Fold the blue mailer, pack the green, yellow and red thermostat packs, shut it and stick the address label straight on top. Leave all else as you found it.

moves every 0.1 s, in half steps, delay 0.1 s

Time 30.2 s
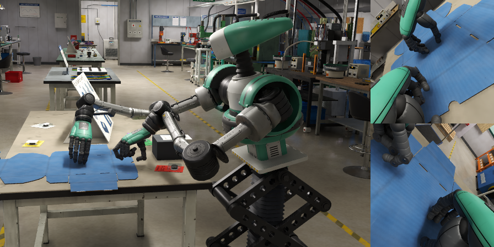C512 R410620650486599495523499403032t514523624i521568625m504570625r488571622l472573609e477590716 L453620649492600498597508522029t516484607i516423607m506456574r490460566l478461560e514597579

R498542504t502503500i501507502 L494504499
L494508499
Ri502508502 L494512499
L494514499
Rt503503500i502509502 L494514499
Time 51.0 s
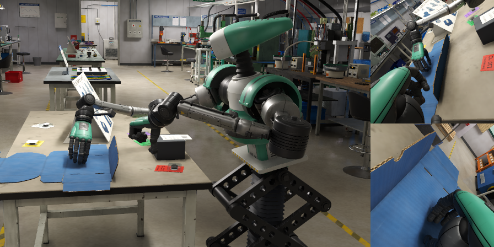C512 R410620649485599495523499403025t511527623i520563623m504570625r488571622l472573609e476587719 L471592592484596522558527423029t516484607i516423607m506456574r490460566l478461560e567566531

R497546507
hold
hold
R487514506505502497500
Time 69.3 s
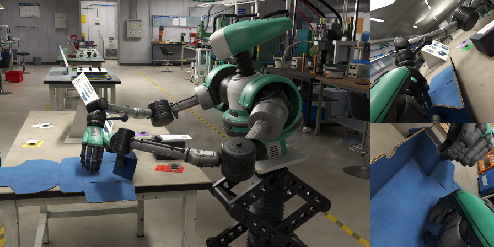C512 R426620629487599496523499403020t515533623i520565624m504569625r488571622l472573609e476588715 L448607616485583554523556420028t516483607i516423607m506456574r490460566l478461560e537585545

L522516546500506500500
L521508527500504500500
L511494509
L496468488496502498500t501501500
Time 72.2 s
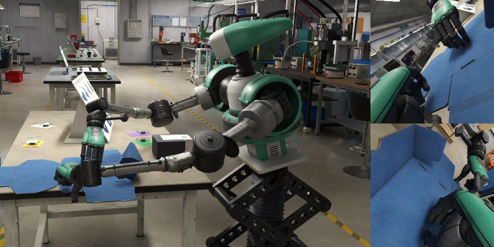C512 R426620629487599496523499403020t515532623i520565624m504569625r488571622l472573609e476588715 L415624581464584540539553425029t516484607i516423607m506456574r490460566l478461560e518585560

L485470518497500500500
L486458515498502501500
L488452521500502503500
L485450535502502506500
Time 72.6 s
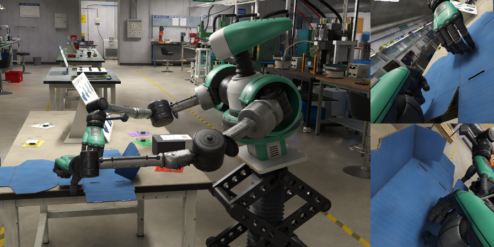C512 R426620629487599496523499403020t515532623i520565624m504569625r488571622l472573609e476588715 L413618585464584540539552424029t516484607i516423607m506456574r490460566l478461560e518583560

L481452550503502508500e498490497
L474468564500502507500t500499500e490492507
L471488574495502503500e485492518
L474510574486500500500
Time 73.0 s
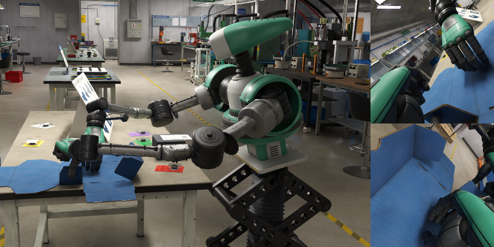C512 R426620629487599496523499403020t515532623i520565624m504569625r488571622l472573609e476588715 L410608595460582541535555424029t516484607i516423607m506456574r490460566l478461560e517581559

L477524568476498497500
L482538554475498496500
L486544539478498496500
L488542525483498497500
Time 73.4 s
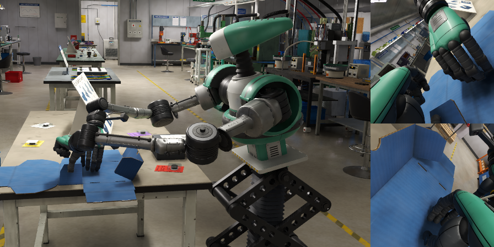C512 R426620629487599496523499403020t515532623i520565624m504569625r488571622l472573609e476588715 L406612609461587529536543417028t516483607i516423607m506456574r490460566l478461560e513580564

L490534517492498499500
L491522509497498500500
L494514502
Lt500500499
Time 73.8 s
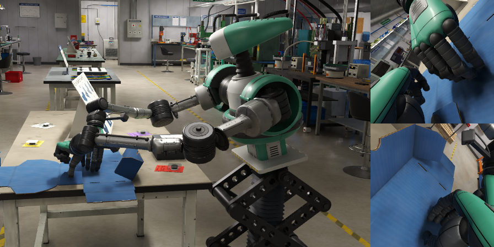C512 R426620629487599496523499403020t515532623i520565624m504569625r488571622l472573609e476588715 L405618613461590521537536414028t516483607i516423607m506456574r490460566l478461560e511580566

hold
hold
Lt500501500
hold
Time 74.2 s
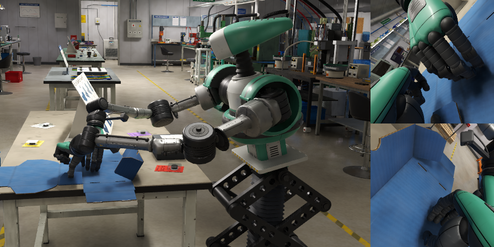C512 R426620629487599496523499403020t515532623i520565624m504569625r488571622l472573609e476588715 L405618613461590521537536415028t516482606i516423607m506456574r490460566l478461560e512581566

L492508499t500502500
L492510499
hold
hold
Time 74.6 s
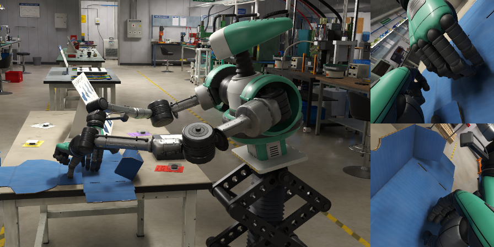C512 R426620629487599496523499403020t515532623i520565624m504569625r488571622l472573609e476588715 L405619613461590521537536414029t516484607i516423607m506456574r490460566l478461560e511581567

R497540510
R497516510
R496486512
R498456526505500497500
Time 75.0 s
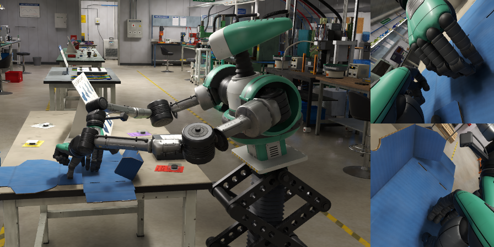C512 R426619630488599497523500403027t515527624i520568625m504569625r488571622l472573609e476588715 L404619613461590521537536415029t516484607i516423607m506456574r490460566l478461560e511581567

R500432542500502497500t500498500i500501500m500501500 L499496498499500498500
R502444569497506495500i500501500 L501476484499502496500
R504474573498506494500 L499466478498502494500
R502494545499504496500 L499478484499502496500
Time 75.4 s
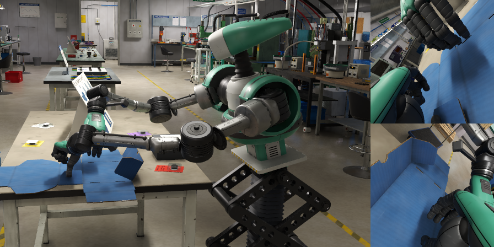C512 R426609641490599497520499402031t514524624i521570625m504570625r488571622l472573609e475585722 L404616610463591521537535414029t516484607i516423607m506456574r490460566l478461560e511579567

hold
R500504497
hold
hold
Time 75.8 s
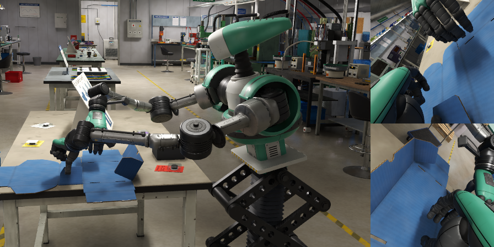C512 R426608643491600498519499402031t514524624i521570625m504570625r488571622l472573609e476585726 L404615609465591521537534414029t516484607i516423607m506456574r490460566l478461560e510577567

R501496526498502501500 L510476498497498495500
R501494550496506501500 L519454492495496489500
R502494562493506500500 L523442491494494487500t500500499
R500496563493506500500 L525446494492492486500t500499500
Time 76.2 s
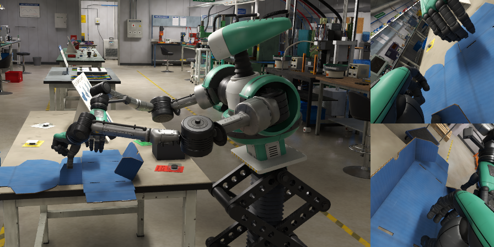C512 R426607650491599496517497401031t514524624i521570625m504570625r488571622l472573609e478586730 L406608608469593518540530414029t516484607i516423607m506456574r490460566l478461560e511575565

R498498577494510502500 L537448501491488480500
R494500592497512502500 L554452511490484475500
R493502591498512501500 L570462524492480474500e527458459
R494502575498510501500 L581472531494476475500t500501500e530462459
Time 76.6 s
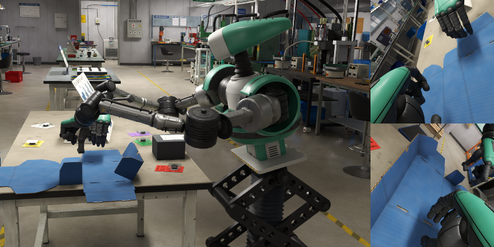C512 R425607667489599493510494401031t514524624i521570625m504570625r488571622l472573609e484587743 L416598609481598509552517416028t516483607i516423607m506456574r490460566l478461560e513567559

R497500541 L577484534498478477500e529472468
R498500514500502500500 L563494531500482483500e521482478
L535498519502490489500
R500502500 L513500508501496494500
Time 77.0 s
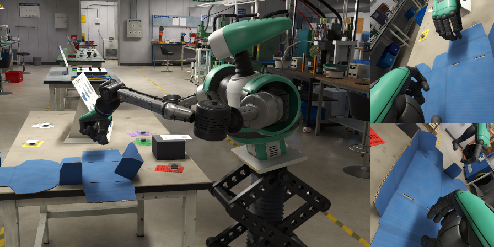C512 R424607674488599492506493400031t514524624i521570625m504570625r488571622l472573609e488586750 L431595615494600505565508425029t516484607i516423607m506456574r490460566l478461560e520561551

hold
L501500502
hold
Lt501501504i500496506m500500504r500500501
Lt503508512i500488515m499497521r500503512l501501504
